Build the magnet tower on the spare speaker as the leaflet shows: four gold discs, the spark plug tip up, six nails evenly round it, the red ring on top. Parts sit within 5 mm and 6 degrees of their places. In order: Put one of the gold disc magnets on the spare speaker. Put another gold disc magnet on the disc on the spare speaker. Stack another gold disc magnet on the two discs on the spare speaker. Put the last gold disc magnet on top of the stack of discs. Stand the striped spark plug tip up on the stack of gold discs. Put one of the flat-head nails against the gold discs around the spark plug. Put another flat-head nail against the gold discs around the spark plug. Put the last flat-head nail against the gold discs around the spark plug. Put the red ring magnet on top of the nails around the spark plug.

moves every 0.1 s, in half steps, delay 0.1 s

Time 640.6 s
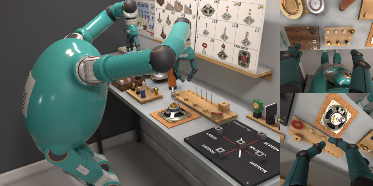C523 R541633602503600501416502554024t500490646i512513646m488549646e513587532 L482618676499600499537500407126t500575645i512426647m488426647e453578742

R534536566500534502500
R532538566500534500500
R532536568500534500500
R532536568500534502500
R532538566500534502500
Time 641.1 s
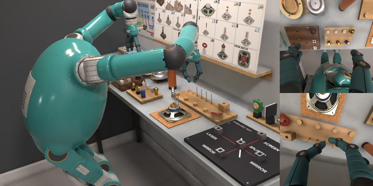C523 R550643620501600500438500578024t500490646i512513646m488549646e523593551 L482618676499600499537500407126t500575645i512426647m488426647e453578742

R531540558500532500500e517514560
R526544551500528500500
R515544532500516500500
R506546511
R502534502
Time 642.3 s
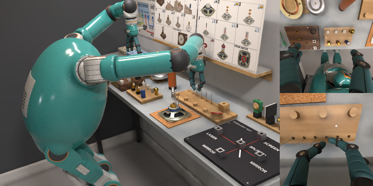C523 R556659631500600500455500589023t500490646i512513646m488549646e527600563 L482618676499600499537500407126t500575645i512426647m488426647e453578742

hold
Rt500502499
Rt500501500i500498500
Ri500498500
Ri500498500
Ri500497499
hold
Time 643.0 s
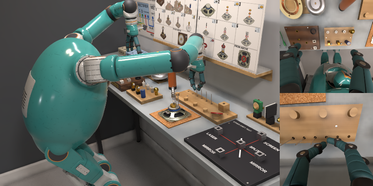C523 R556659631500600500455500589019t500492645i512509646m488549646e527600563 L482618676499600499537500407126t500575645i512426647m488426647e453578742

Ri500497499
hold
hold
hold
hold
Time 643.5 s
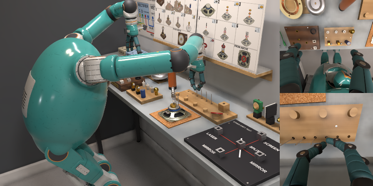C523 R556659631500600500455500589018t500492645i512507645m488549646e527600563 L482618676499600499537500407126t500575645i512426647m488426647e453578742

R500490502
R500480502
R500474500
R498470498i500498499
R489458492500502500500
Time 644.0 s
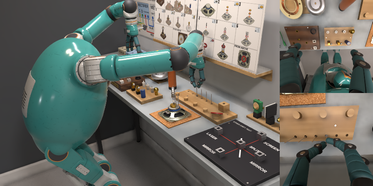C523 R556653631500600500455500589018t500492645i512507645m488549646e526598563 L482618676499600499537500407126t500575645i512426647m488426647e453578742

R473448480
R448454463500502500500e487470451
R428466448500504500500e480472432
R418472439e475478425
R414472438500504502500e469476426
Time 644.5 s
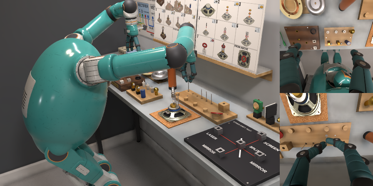C523 R541642620501600500457500590018t500492645i512506645m488549646e522591548 L482618676499600499537500407126t500575645i512426647m488426647e453579742

R414472438
R416472439500504502500
R414476438498506502500
R420478435
R445496427500504502500
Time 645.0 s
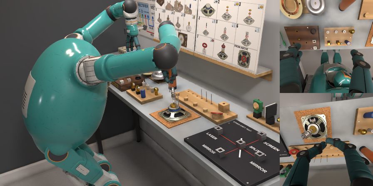C523 R518635603501600500460500592018t500492645i512506645m488549646e511585529 L482618676499600499537500407126t500575645i512426647m488426647e453578742

R476518421501506504500
R508532432
R529538449498502502500
R530530467498502500500
R519518481
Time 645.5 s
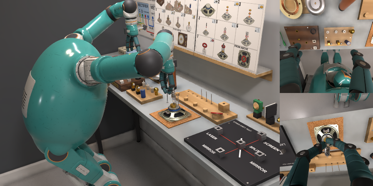C523 R519642587500600500463500593018t500492645i512506645m488549646e498585515 L482618676499600499537500407126t500575645i512426647m488426647e453578742

R511508490
hold
hold
hold
hold
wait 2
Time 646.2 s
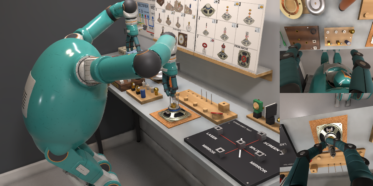C523 R520643586500600500464500593018t500492645i512506645m488549646e497585515 L482618676499600499537500407126t500575645i512426647m488426647e453578742

R501512506499500496500
R503520510499500494500
R505520507499500496500
R505514505
R503510504
